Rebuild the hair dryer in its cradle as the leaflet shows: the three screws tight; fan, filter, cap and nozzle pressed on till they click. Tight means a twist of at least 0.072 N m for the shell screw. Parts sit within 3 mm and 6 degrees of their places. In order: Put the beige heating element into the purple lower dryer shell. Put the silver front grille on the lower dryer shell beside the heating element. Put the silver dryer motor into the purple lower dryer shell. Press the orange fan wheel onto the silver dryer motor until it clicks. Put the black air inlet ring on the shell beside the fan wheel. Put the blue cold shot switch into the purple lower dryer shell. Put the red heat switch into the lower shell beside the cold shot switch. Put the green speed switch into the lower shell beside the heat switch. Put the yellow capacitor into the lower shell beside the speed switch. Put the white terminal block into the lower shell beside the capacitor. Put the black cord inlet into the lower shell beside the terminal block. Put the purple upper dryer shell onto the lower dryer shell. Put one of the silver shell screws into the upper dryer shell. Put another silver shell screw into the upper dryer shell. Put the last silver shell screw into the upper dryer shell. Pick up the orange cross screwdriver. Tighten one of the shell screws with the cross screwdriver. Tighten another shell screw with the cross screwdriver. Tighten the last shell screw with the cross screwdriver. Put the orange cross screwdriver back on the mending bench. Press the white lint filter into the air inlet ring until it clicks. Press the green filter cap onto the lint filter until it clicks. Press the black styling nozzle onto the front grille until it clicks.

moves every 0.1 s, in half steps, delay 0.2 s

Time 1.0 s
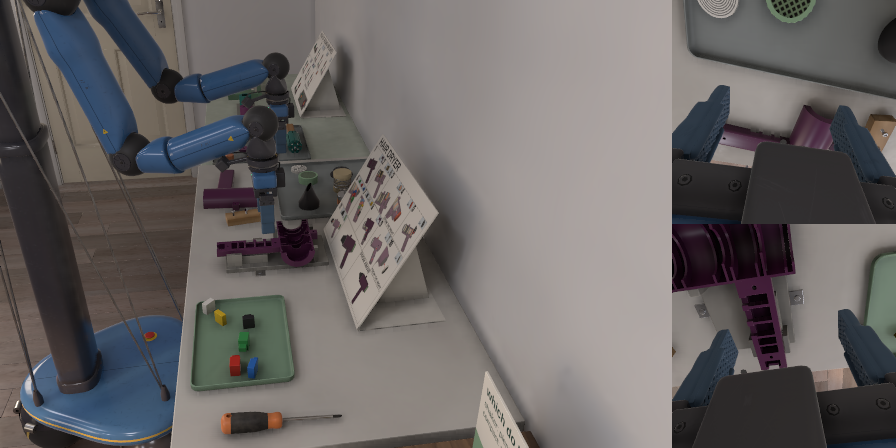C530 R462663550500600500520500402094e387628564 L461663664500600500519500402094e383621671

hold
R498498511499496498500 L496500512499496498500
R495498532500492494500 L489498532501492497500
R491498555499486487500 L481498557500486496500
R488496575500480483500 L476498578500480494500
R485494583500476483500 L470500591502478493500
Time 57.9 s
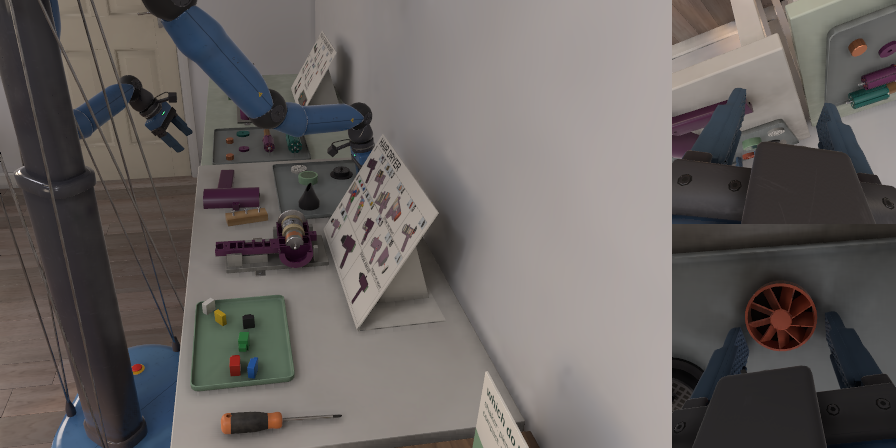C530 R526694656513599504528500404072e460614603 L384674696556580520520463591067e321631610

hold
hold
R500498500498500501460
R500498500498500501460
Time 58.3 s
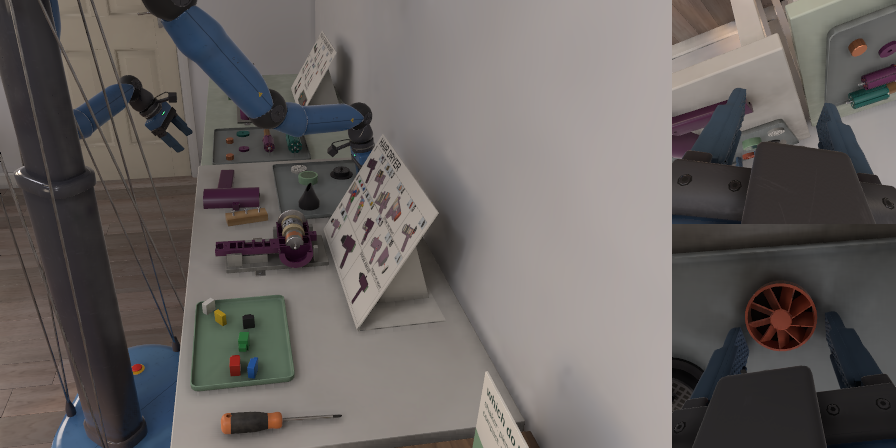C530 R526694656513599504528500404072e460614603 L384674696556580520520463591067e321631610

R500500500500500500460
R500500500500500500460
R500500500500500500490
R500500500500500500490
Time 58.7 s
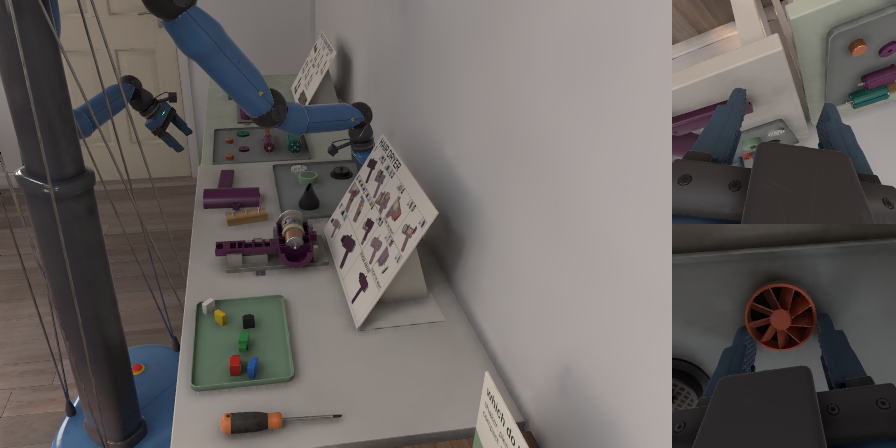C530 R526694656513599504528500404056e460614604 L384674696556580520520463591067e321631610

R500494500502500499490 L500496500
R498474501 L500482500
R487454501504504505500 L500468500
R455446505513516518500 L499464498
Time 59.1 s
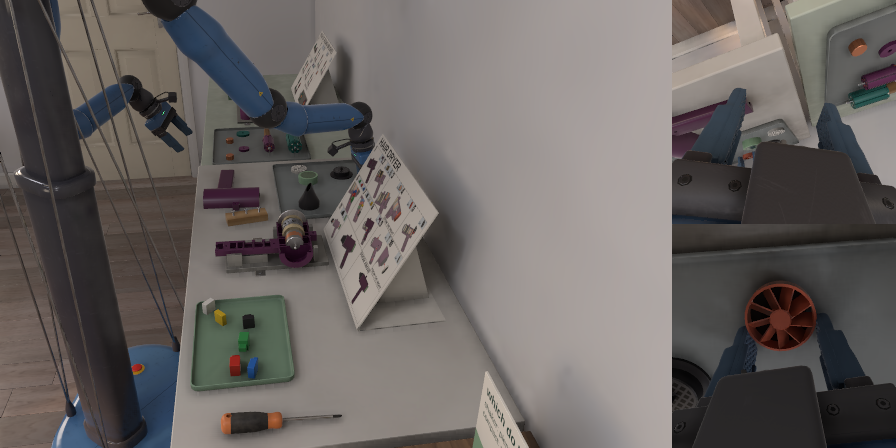C530 R526693656513599504528500404056e459615603 L384673696556580520520463591067e321631610

R422444509523526532500 L499470498
R398450513530534544500 L500484500
R386454516531536552500
R382456515528534556500
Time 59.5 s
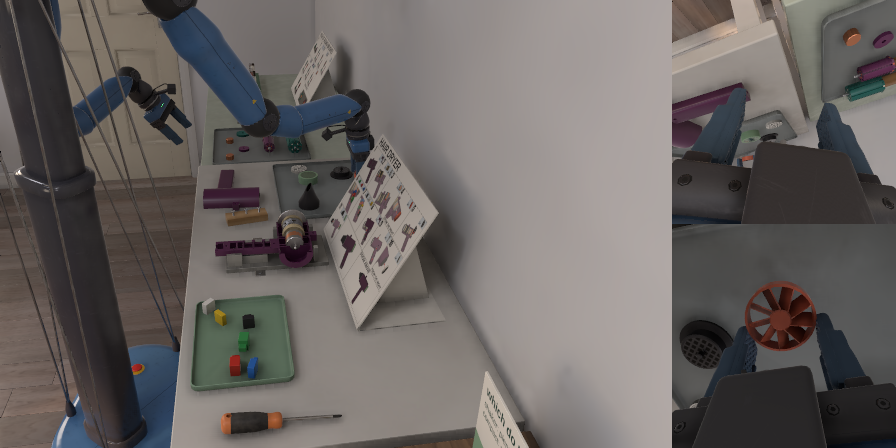C530 R514681658499599516513516402056e453621596 L384666696556580520520463591067e322631611

R382454515525532559500
R381452514522528562500
R383450513519524566500
R383448513517520566500
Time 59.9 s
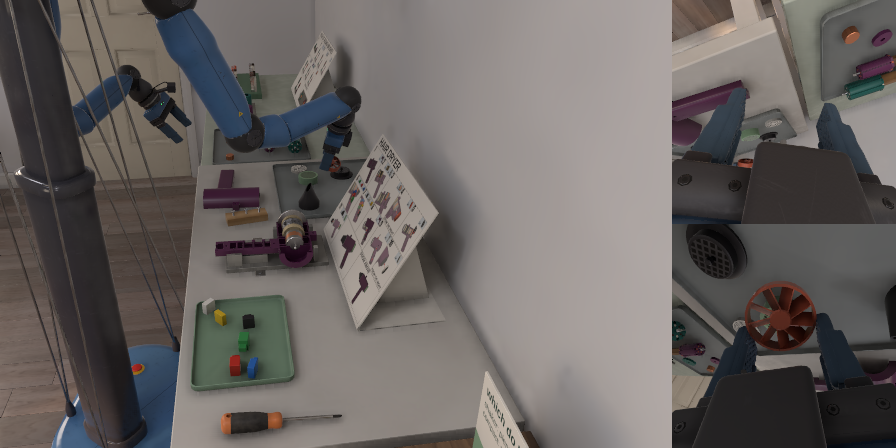C530 R488671661467586539477533408056e444627588 L384666696556580520520463591067e322631611

R383446513514516565500
R384446510512512566500
R386446510511508567500
R391448507508502565500
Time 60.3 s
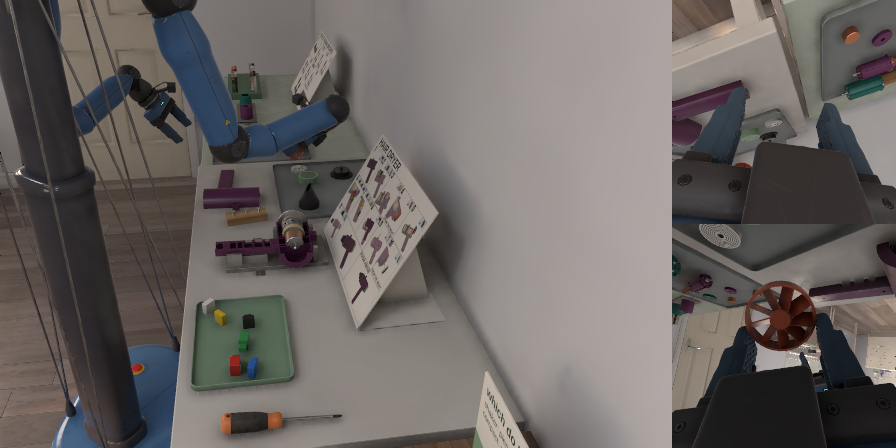C530 R463660663438558554450525417056e435630581 L384666696556580520520463591067e322631611

R401452506506498560500
R424464503505498545500
R451476502503498531500
R477488500502498516500
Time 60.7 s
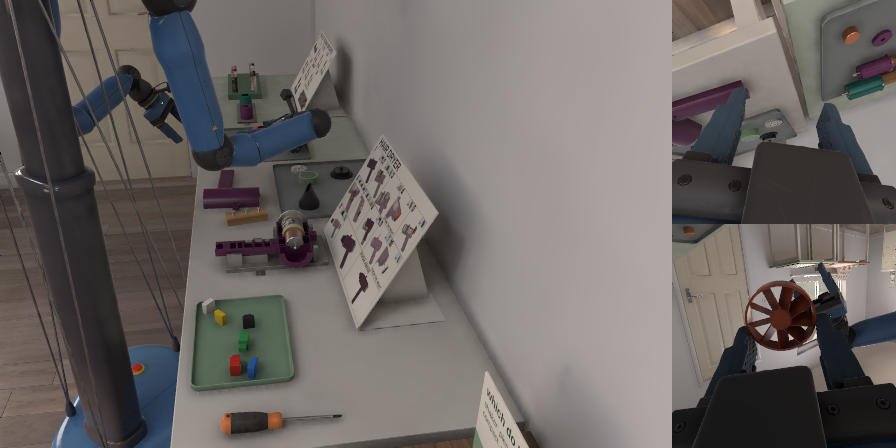C530 R441649665421523557443504418056e428632577 L384666696556580520520463591067e322631611

R494496500
hold
hold
hold
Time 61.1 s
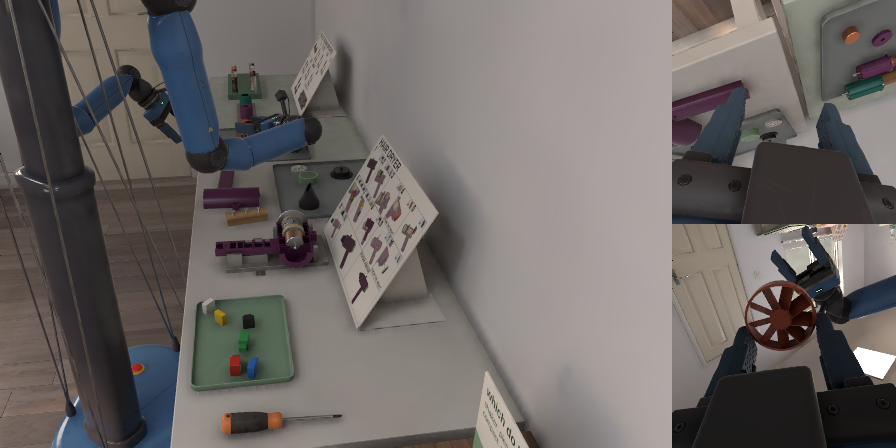C530 R436647665418514556443500418056e427632576 L384666696556580520520463591067e322631611

hold
hold
hold
B499499495
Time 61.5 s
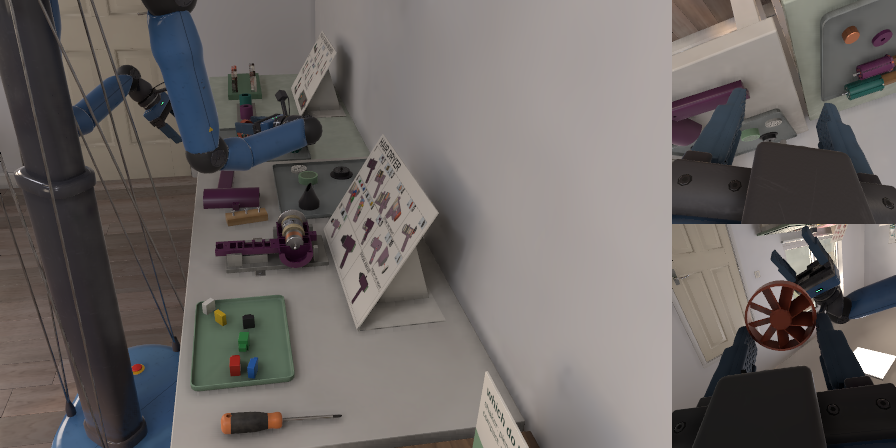C530 R436647665418514556443500418056e427632576 L384666696556580520520463591067e322631611

B498496485
B497493474
B496491463
B495489454
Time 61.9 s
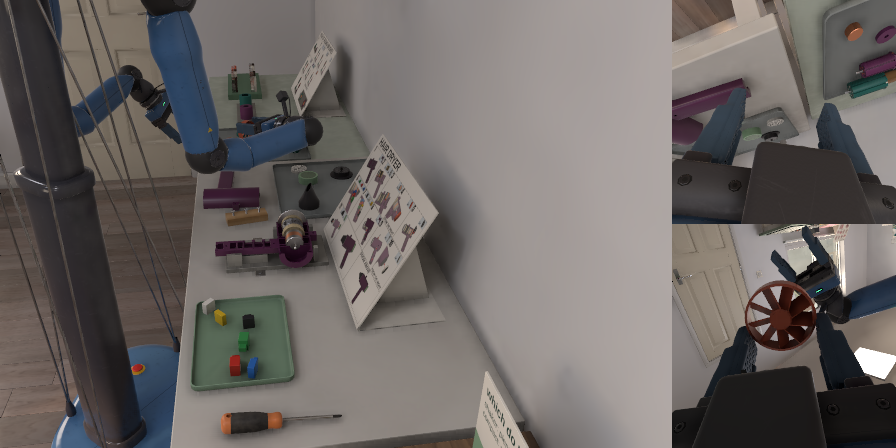C530 R439647662420514559441500419056e428632572 L388666695557580518522463590067e324631611

B494487445
B493486438
B491485432
B491484427
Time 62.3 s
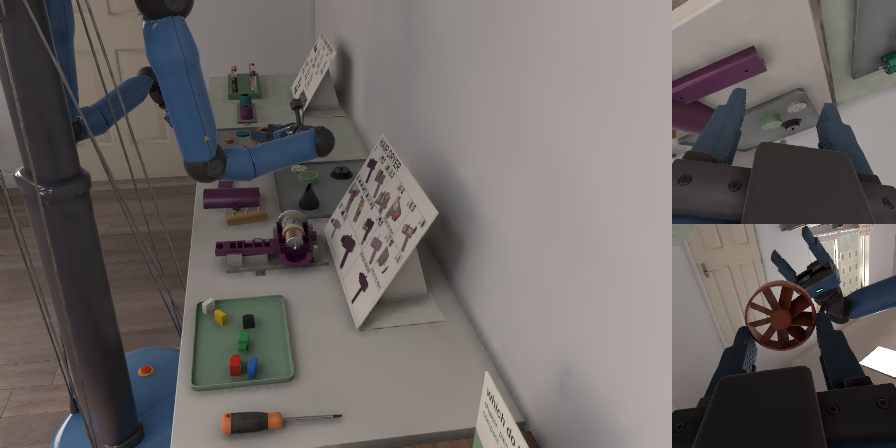C530 R454647644430514570429500429056e429632556 L408666684559580510536463586067e333631612

B491483424
B491482422
B490482422
B491482424
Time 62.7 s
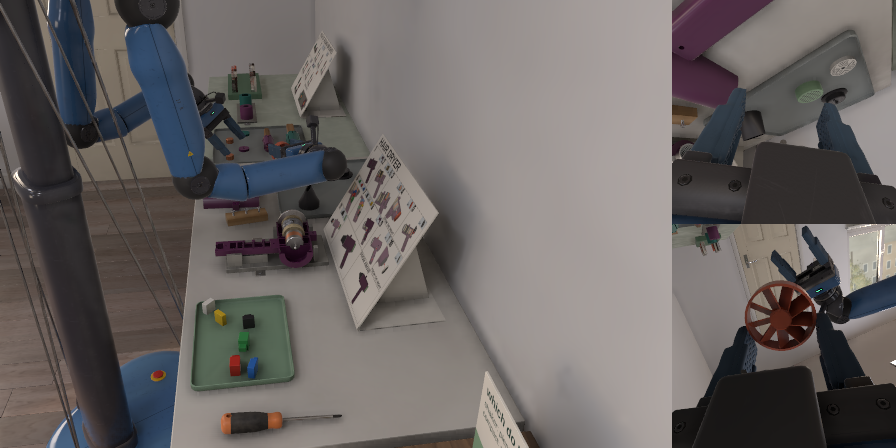C530 R469647615447514584415500447056e425632534 L434666664560580496554463576067e344631610

B491483428
B492485433
B492486439
B494488446
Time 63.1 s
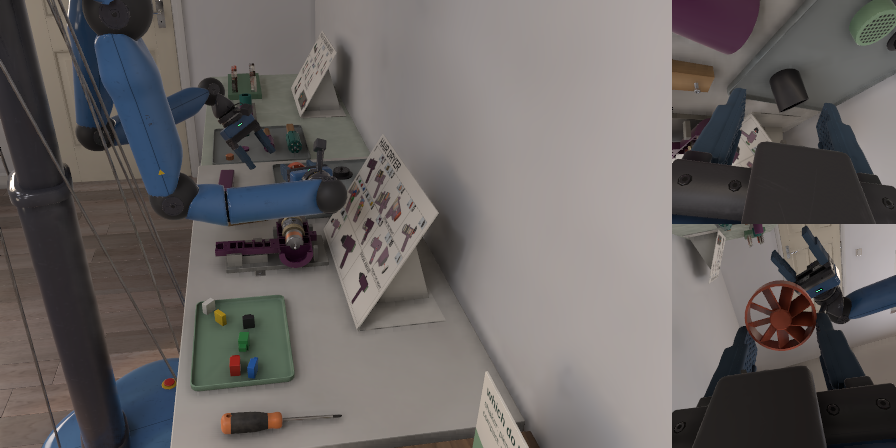C530 R478647581468514594405500468056e417632513 L455666637557580483570463561067e355631606

B495490454
B496492464
B497494475
B499496485
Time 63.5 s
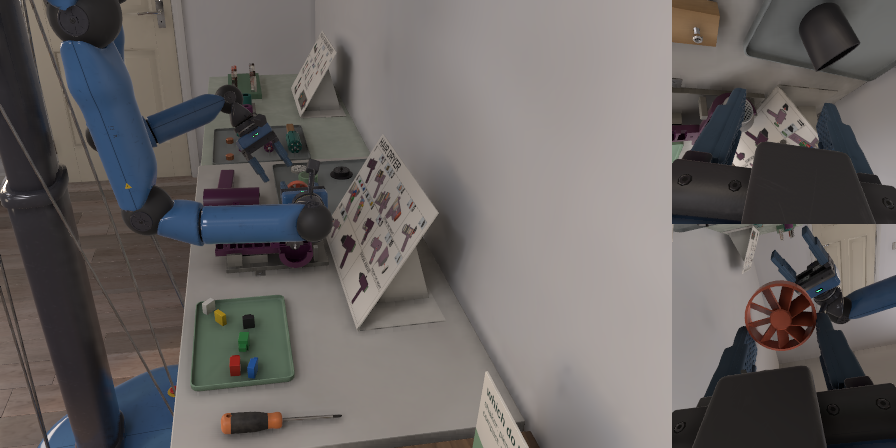C530 R480647558483514598401500483056e409632502 L466666617554580474579463549067e362631602

hold
L499500503
hold
hold
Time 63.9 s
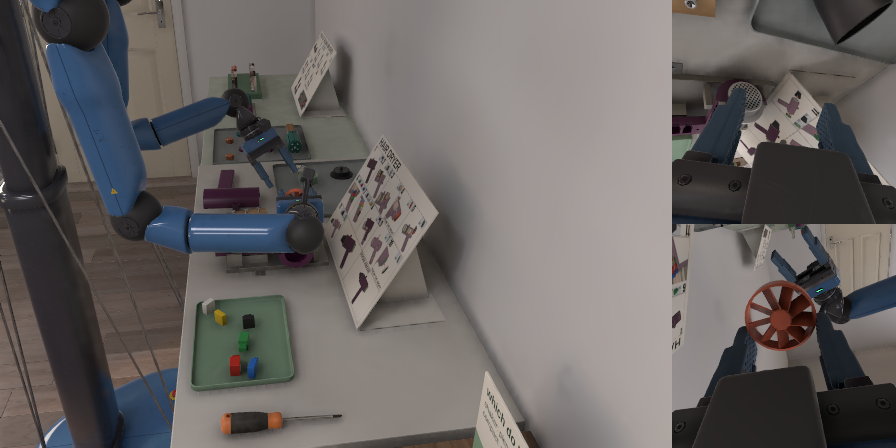C530 R480647552487514598401500487056e408632500 L468666612553580472581463546067e363631601

hold
hold
hold
hold
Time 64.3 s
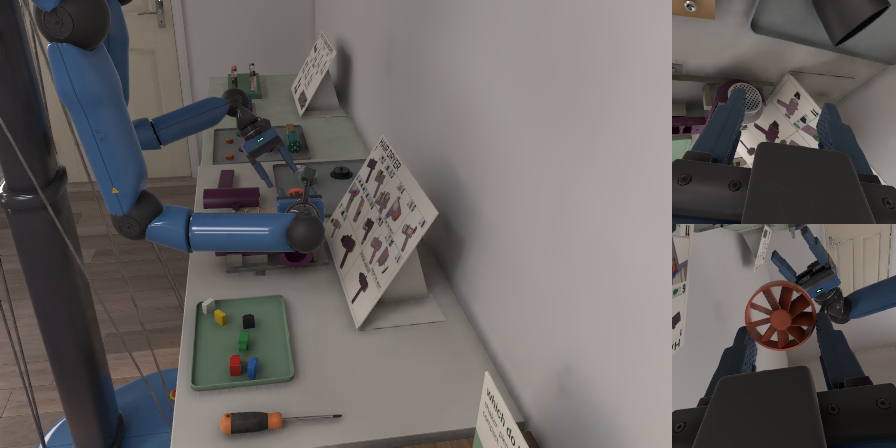C530 R480647553487514598401500487056e408632500 L468666612553580472580463547067e363631601

hold
hold
hold
R499524498
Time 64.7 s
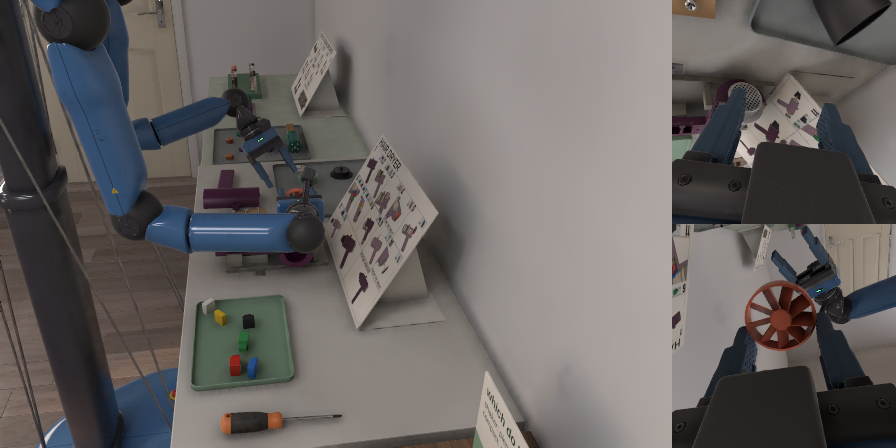C530 R480647553487514598401500487056e408632500 L468666612553580472580463547067e363631601

R499552496
R497576493
R497588493
R498574494
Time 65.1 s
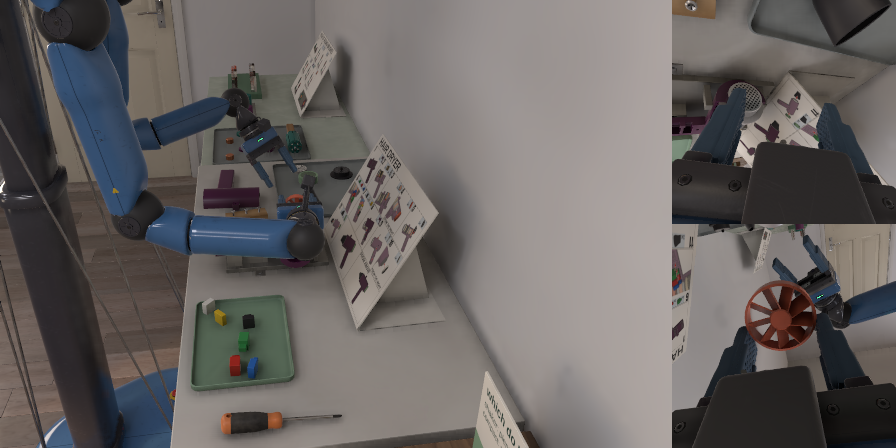C530 R480654552487514598401500486056e409632499 L468666612553580472580463547067e363631601

R499552496
R497526499
hold
hold
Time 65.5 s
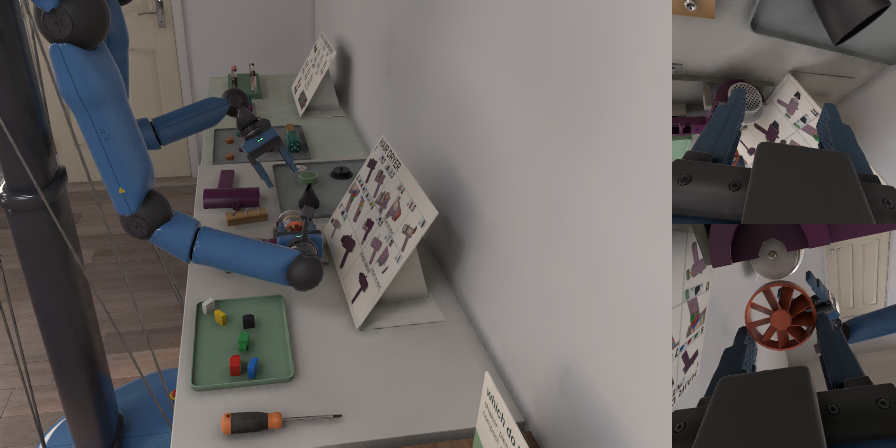C530 R479669551487514598401500486056e413631499 L468666612553580472580463547067e363631601

R500500500
hold
hold
hold
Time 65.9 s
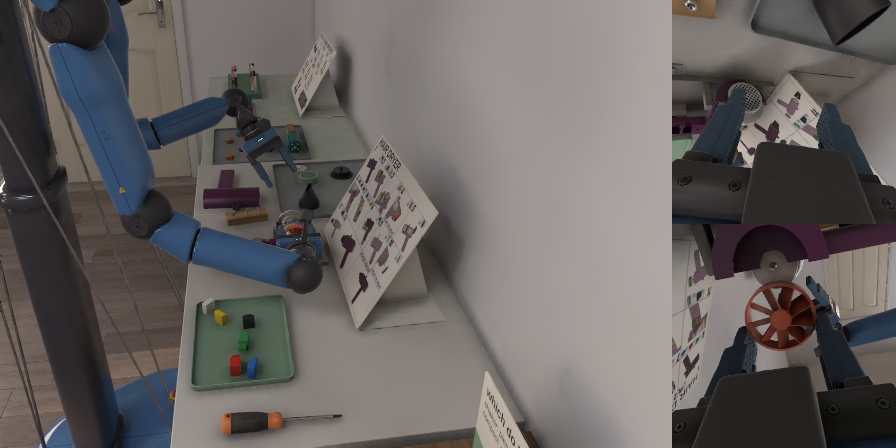C530 R479669551487514598401500487056e413631499 L468666612553580472580463547067e363631601

hold
hold
hold
hold
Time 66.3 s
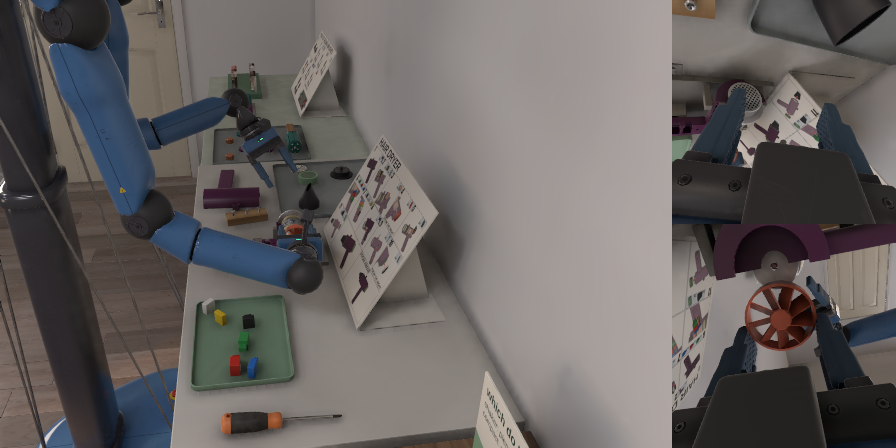C530 R479669551487514598401500487056e413631499 L468666612553580472580463547067e363631601

hold
hold
hold
hold
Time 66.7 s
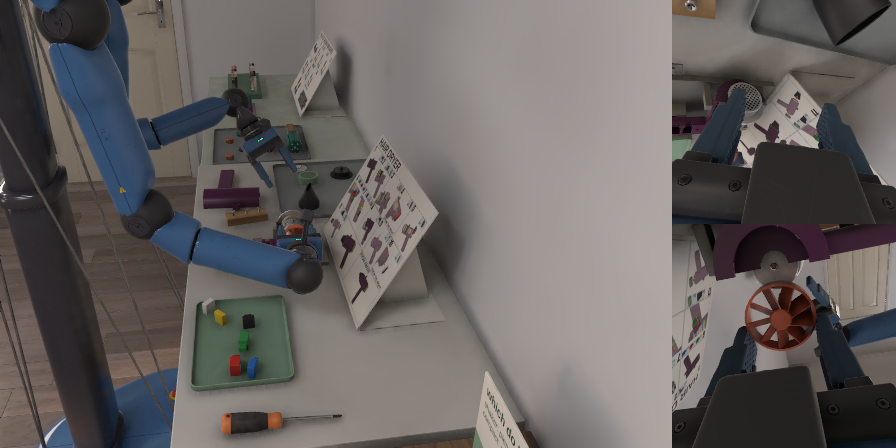C530 R479669551487514598401500487056e413631499 L468666612553580472580463547067e363631601

hold
hold
hold
hold
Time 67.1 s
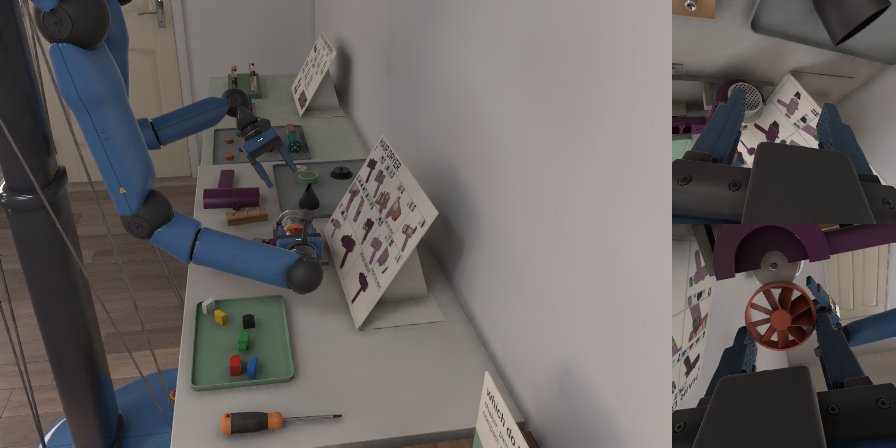C530 R479669551487514598401500487056e413631499 L468666612553580472580463547067e363631601

hold
hold
hold
hold
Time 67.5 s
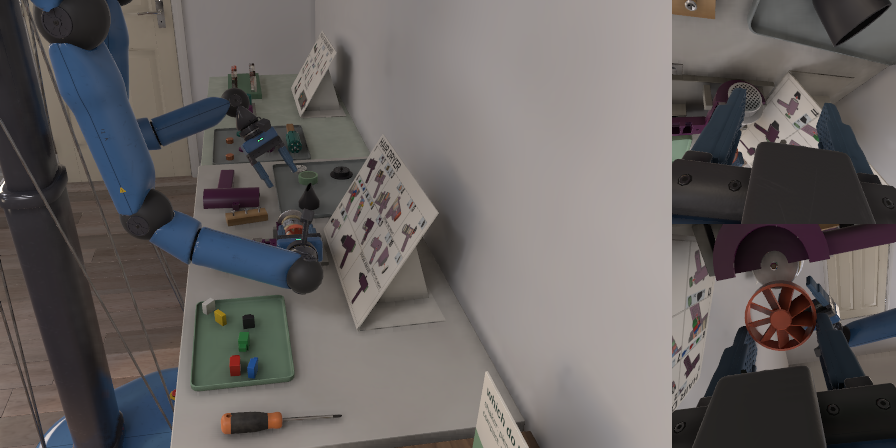C530 R479669551487514598401500487056e413631499 L468666612553580472580463547067e363631601

hold
hold
hold
hold
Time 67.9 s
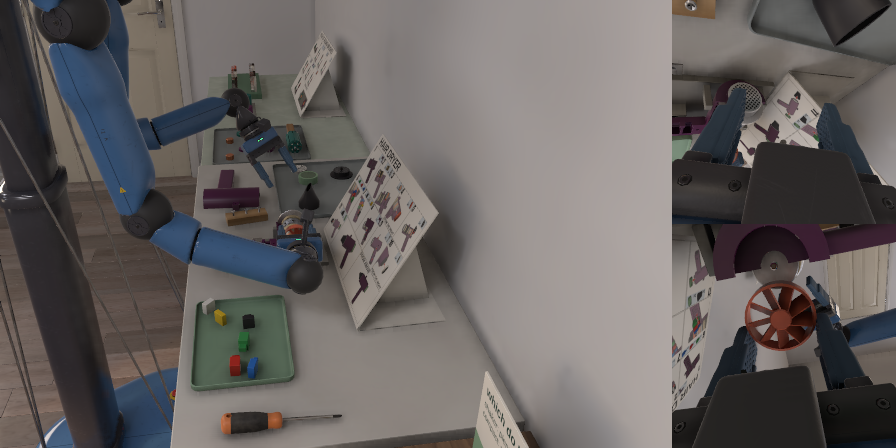C530 R479669551487514598401500487056e413631499 L468666612553580472580463547067e363631601

hold
hold
hold
hold
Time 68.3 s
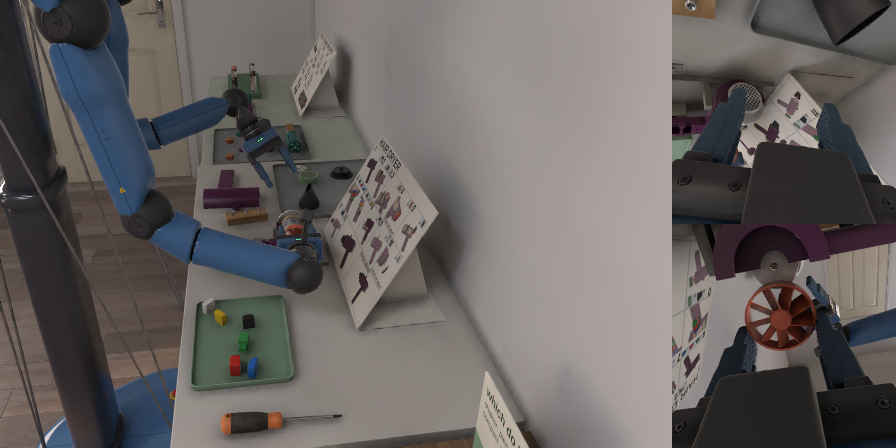C530 R479669551487514598401500487056e413631499 L468666612553580472580463547067e363631601

hold
hold
hold
hold
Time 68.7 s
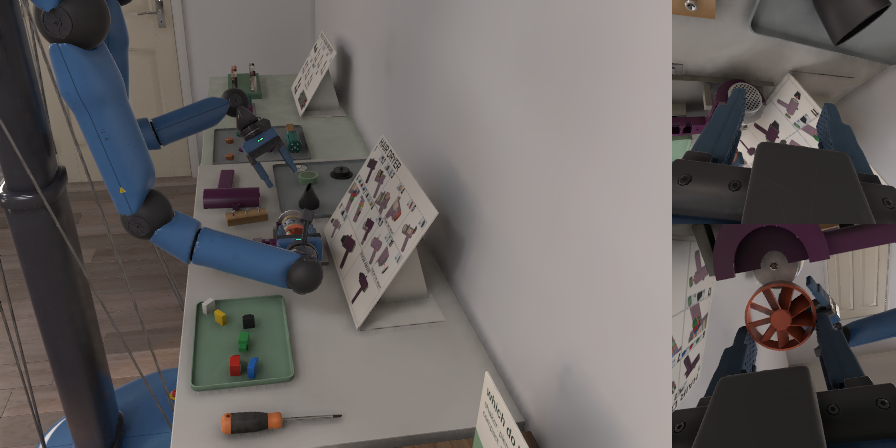C530 R479669551487514598401500487056e413631499 L468666612553580472580463547067e363631601

hold
hold
hold
hold
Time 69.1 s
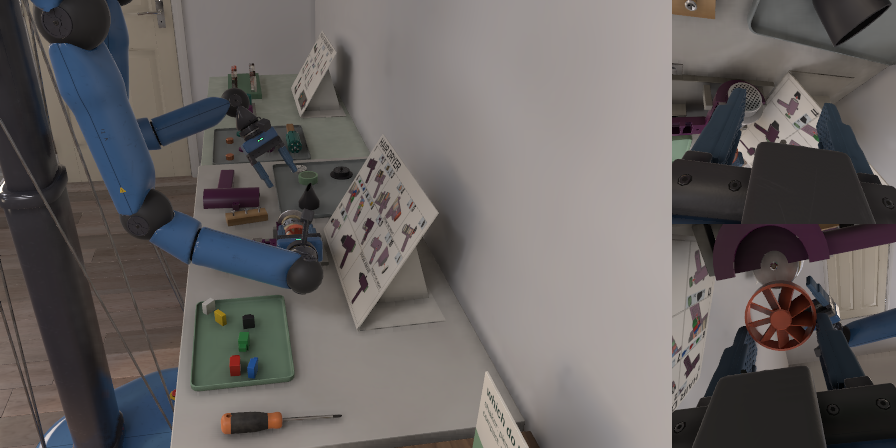C530 R479669551487514598401500487056e413631499 L468666612553580472580463547067e363631601

hold
hold
hold
hold
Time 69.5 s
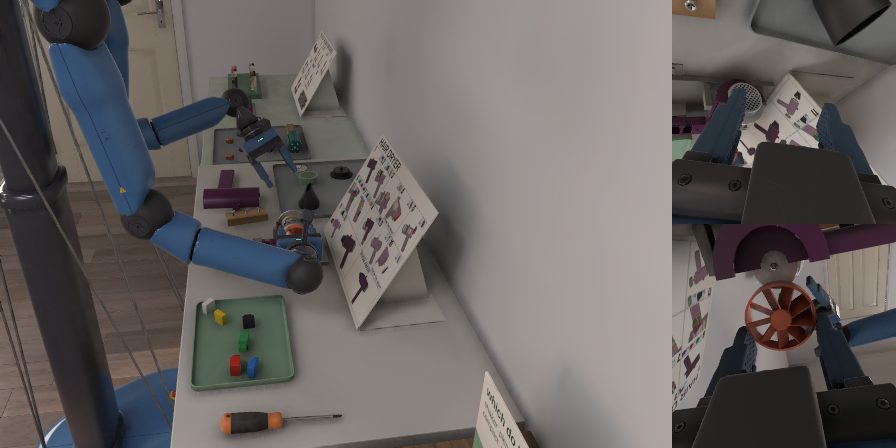C530 R479669551487514598401500487056e413631499 L468666612553580472580463547067e363631601

hold
hold
hold
hold
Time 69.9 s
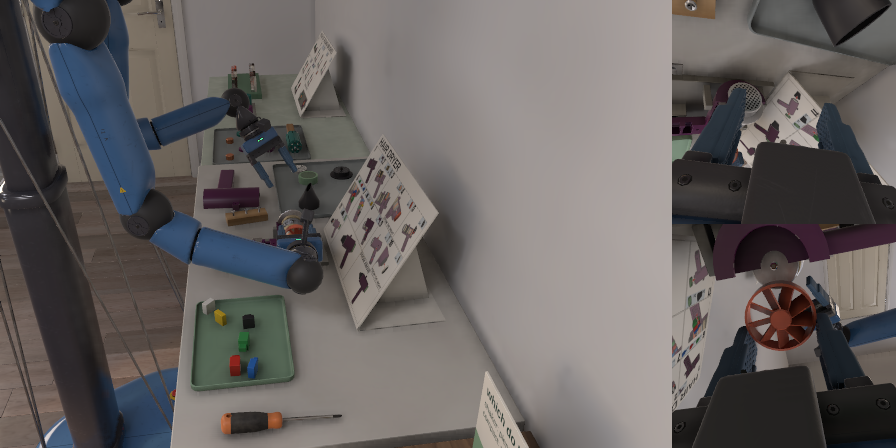C530 R479669551487514598401500487056e413631499 L468666612553580472580463547067e363631601

hold
hold
hold
hold
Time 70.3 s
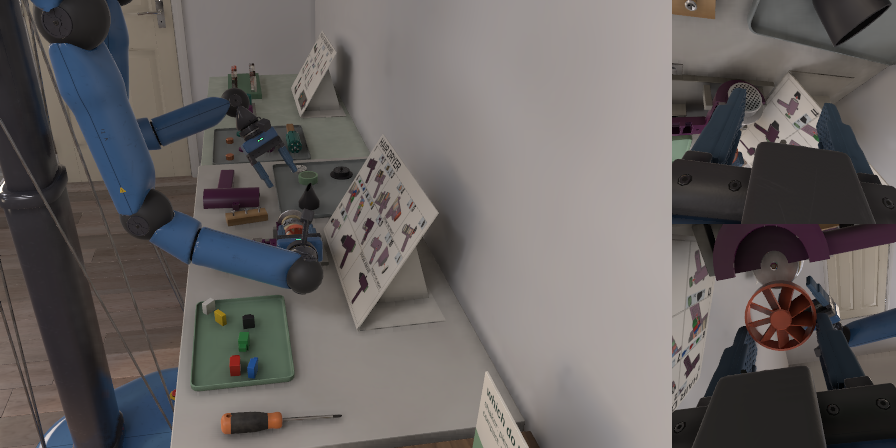C530 R479669551487514598401500487056e413631499 L468666612553580472580463547067e363631601

hold
hold
hold
hold
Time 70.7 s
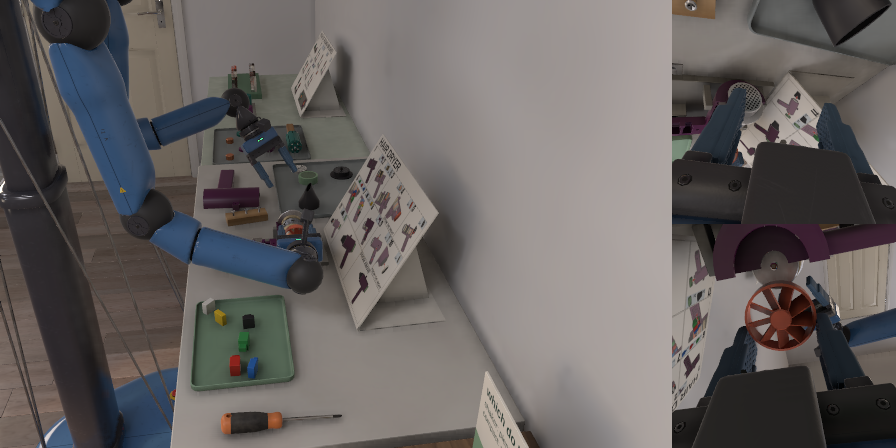C530 R479669551487514598401500487056e413631499 L468666612553580472580463547067e363631601

R499502498
R499506498502502499500
R497510499
R498510501
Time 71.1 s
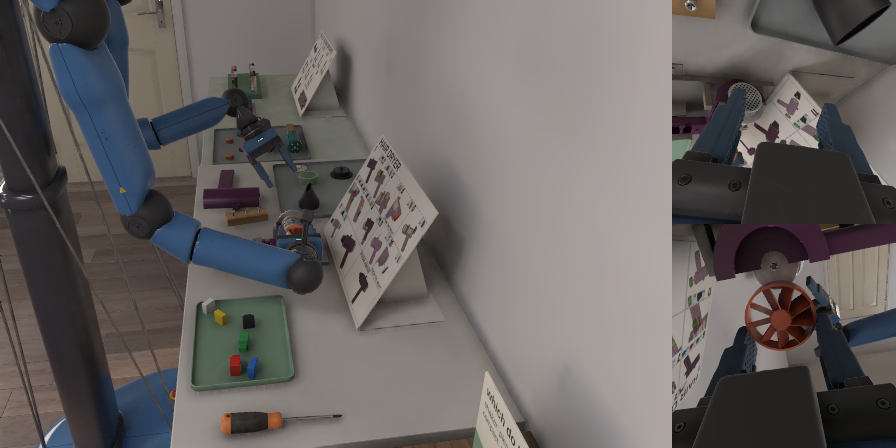C530 R479670551487514598401500487056e413631499 L468666612553580472580463547067e363631601

R500510500
R500510500
R498510501
R500510500
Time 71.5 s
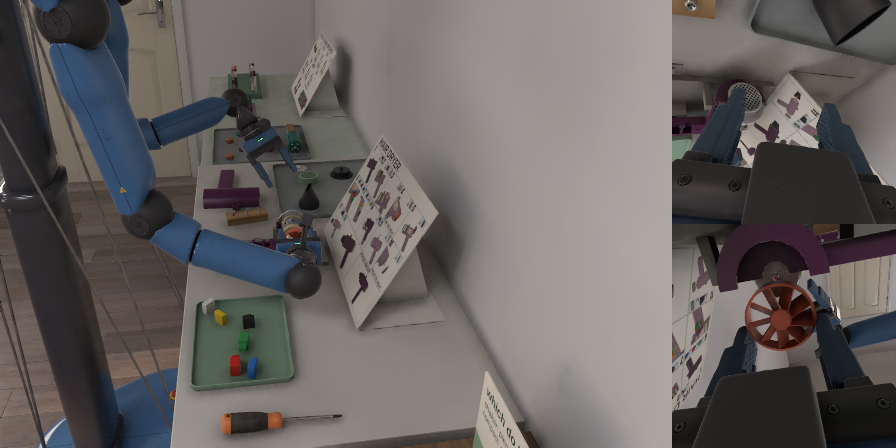C530 R479672551488513598401500487056e414631499 L468666612553580472580463547067e363631601

R500510500
R500510500
R500510500
R500510500
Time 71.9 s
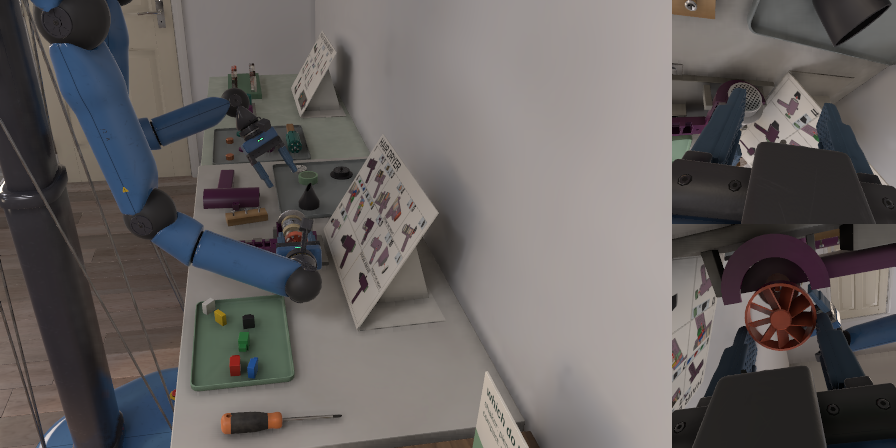C530 R479674551488513598401500487056e415631499 L468666612553580472580463547067e363631601

R500510500
R500510500
R499510498
R497510499
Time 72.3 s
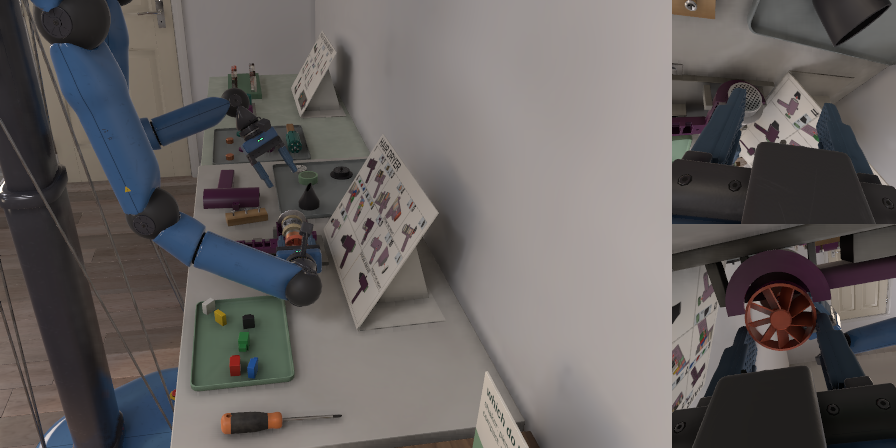C530 R479677551487513598401500487056e416630499 L468666612553580472580463547067e363631601

hold
hold
R500500500
hold
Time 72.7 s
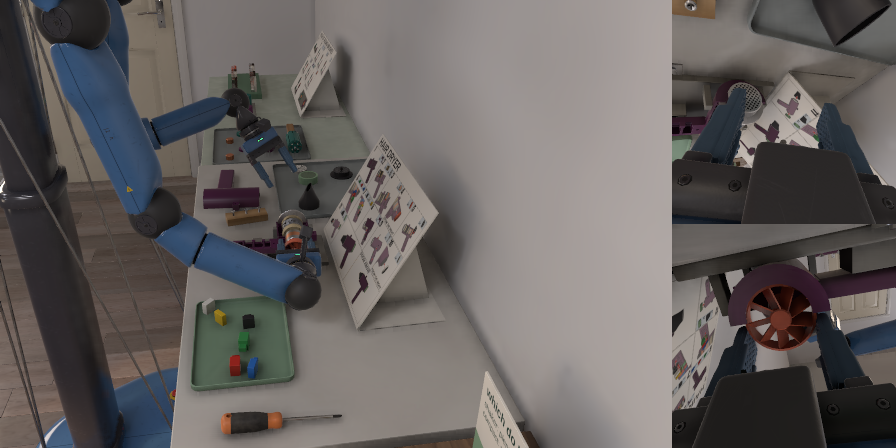C530 R479678551488513598401500487056e417630499 L468666612553580472580463547067e363631601

hold
hold
hold
hold
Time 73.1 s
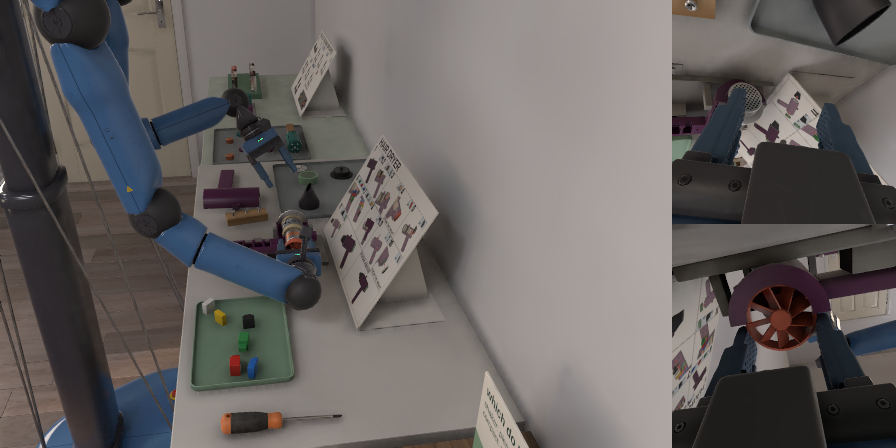C530 R479678551488513598401500487056e417630499 L468666612553580472580463547067e363631601

hold
hold
hold
hold
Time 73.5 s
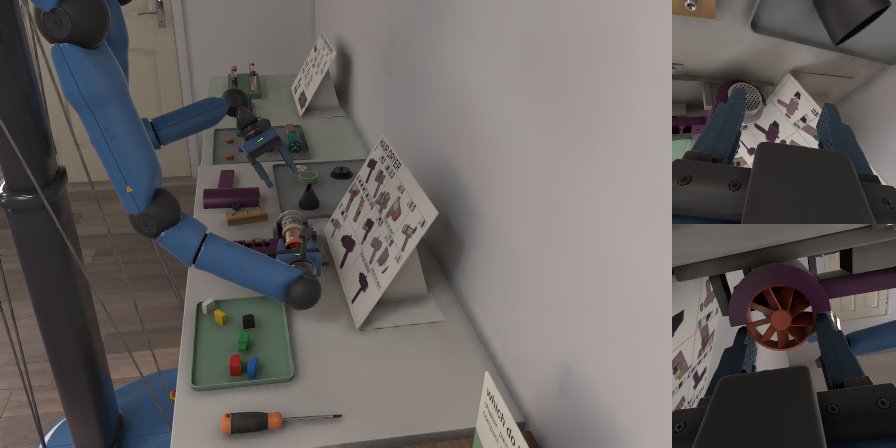C530 R479678551488513598401500487056e417630499 L468666612553580472580463547067e363631601

hold
hold
hold
hold
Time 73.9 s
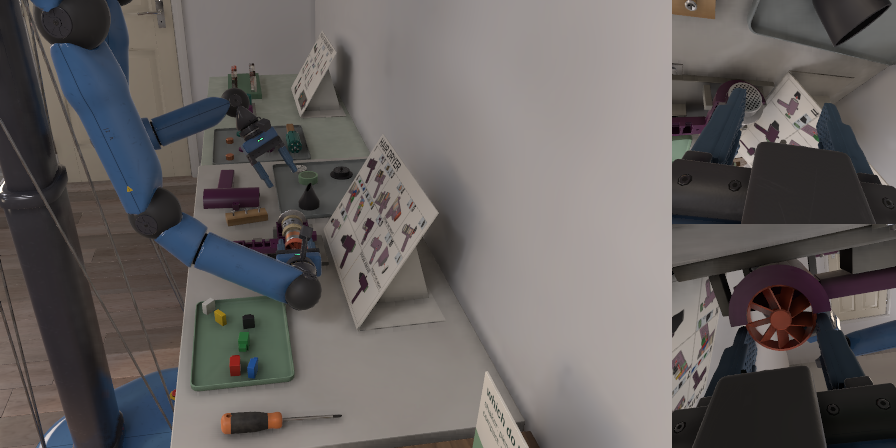C530 R479678551487513598401500487056e417630499 L468666612553580472580463547067e363631601

hold
hold
hold
hold
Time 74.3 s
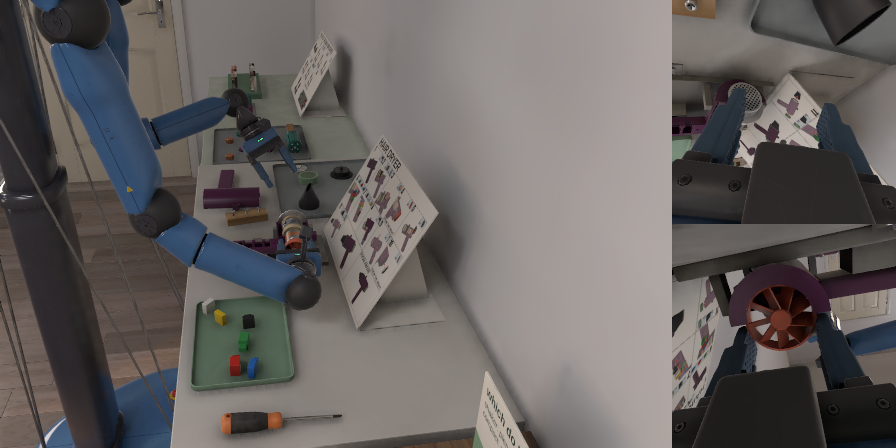C530 R479678551488513598401500487056e417630499 L468666612553580472580463547067e363631601

hold
hold
hold
hold
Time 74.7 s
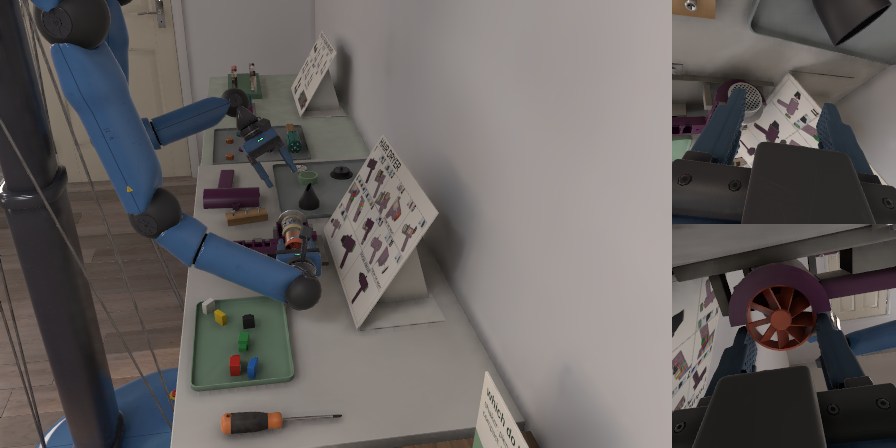C530 R479678551488513598401500487056e417630499 L468666612553580472580463547067e363631601

hold
hold
hold
hold
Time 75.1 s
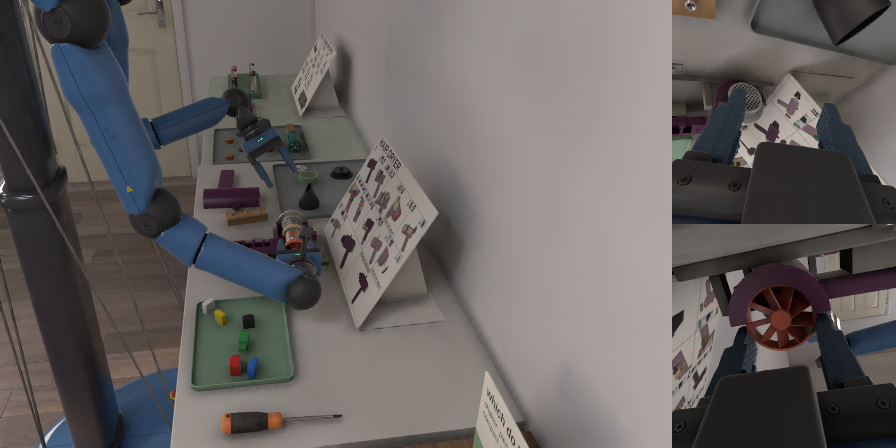C530 R479678551488513598401500487056e417630499 L468666612553580472580463547067e363631601

hold
hold
hold
hold
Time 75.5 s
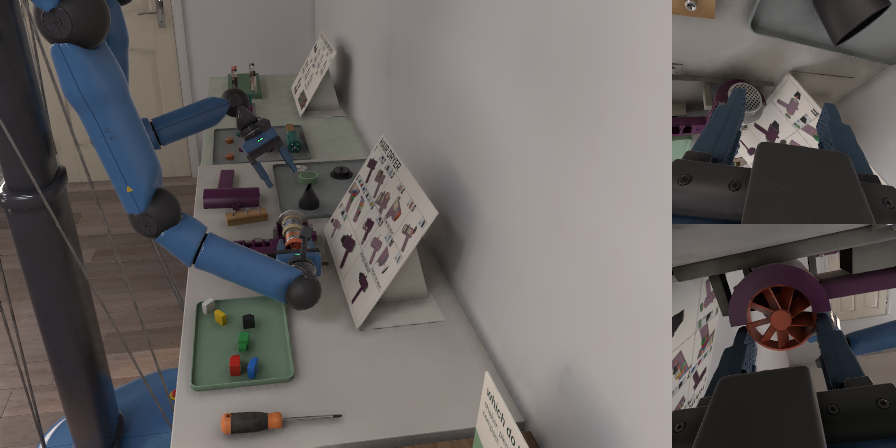C530 R479678551488513598401500487056e417630499 L468666612553580472580463547067e363631601

hold
hold
hold
hold
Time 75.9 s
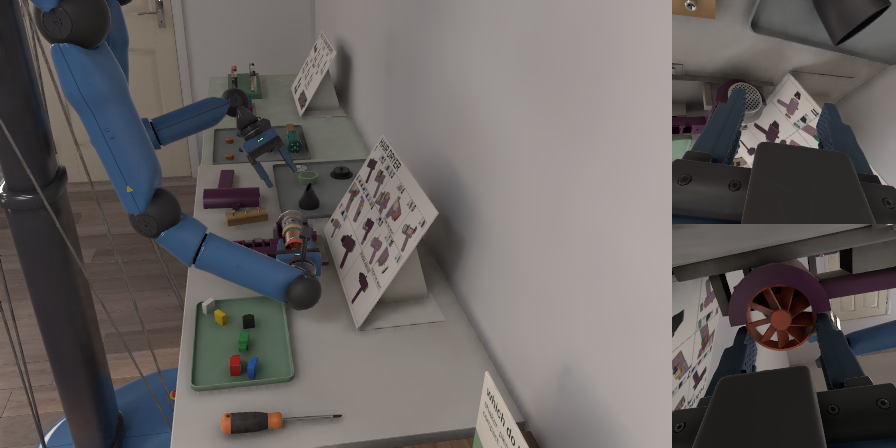C530 R479678551488513598401500487056e417630499 L468666612553580472580463547067e363631601

hold
hold
hold
hold
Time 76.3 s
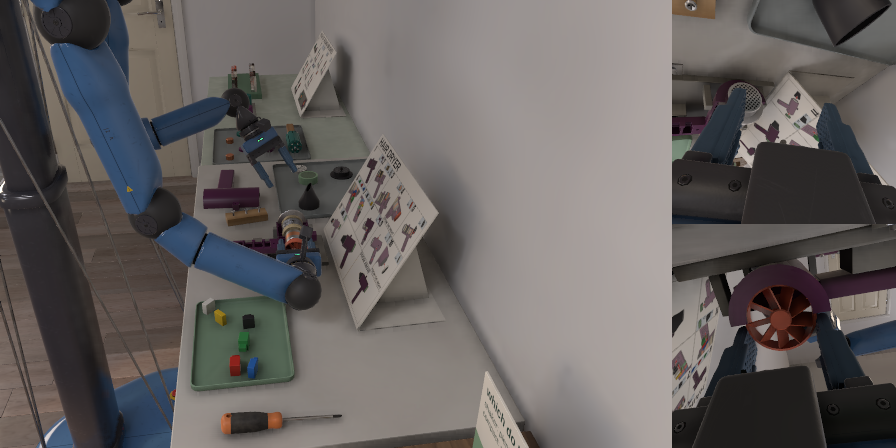C530 R479678551488513598401500487056e417630499 L468666612553580472580463547067e363631601

hold
hold
hold
hold
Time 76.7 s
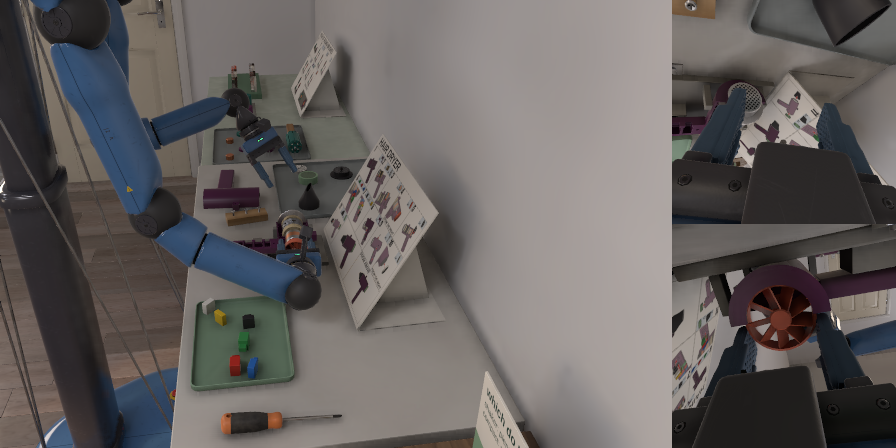C530 R479678551487513598401500487056e417630499 L468666612553580472580463547067e363631601

hold
hold
hold
hold
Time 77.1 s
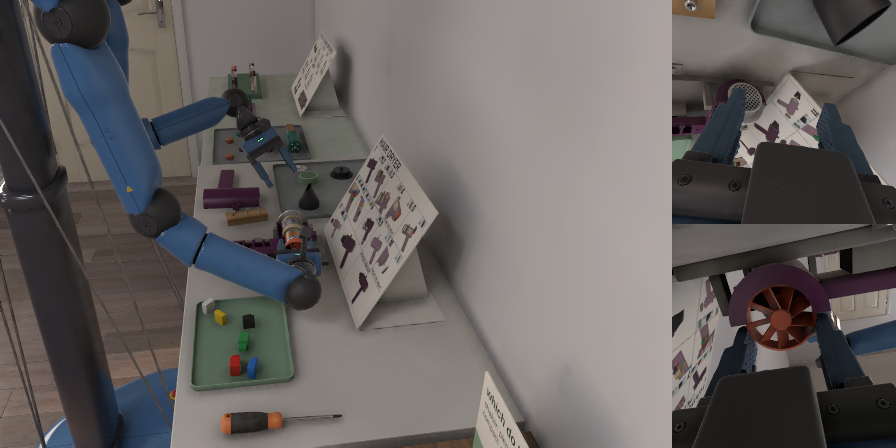C530 R479678551488513598401500487056e417630499 L468666612553580472580463547067e363631601

hold
hold
hold
hold
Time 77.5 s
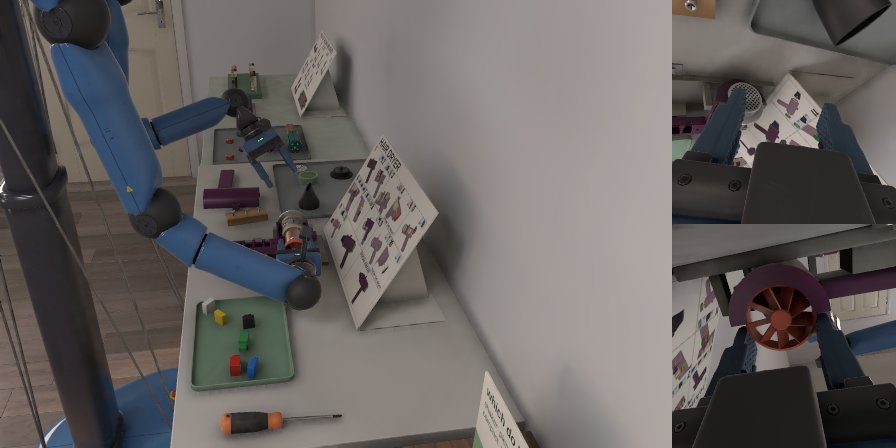C530 R479678551488513598401500487056e417630499 L468666612553580472580463547067e363631601

hold
hold
hold
R501500502498500501500
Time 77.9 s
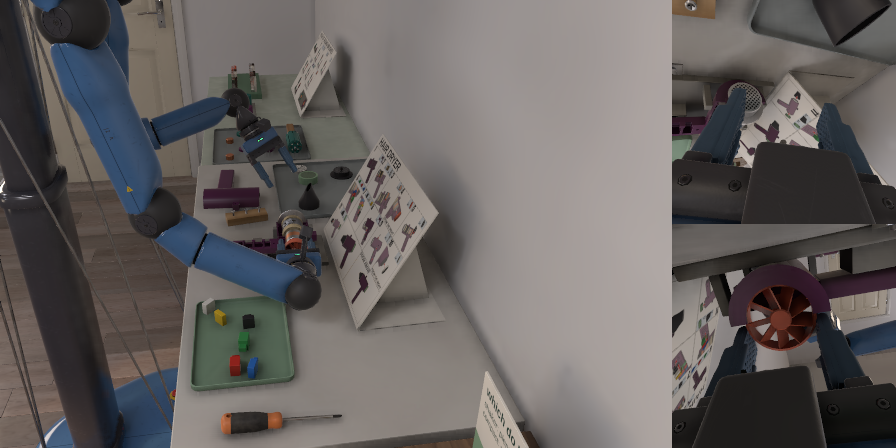C530 R479678551488513598401500487056e417630499 L468666612553580472580463547067e363631601

R501502504
R500502506
R498500507
R497498510
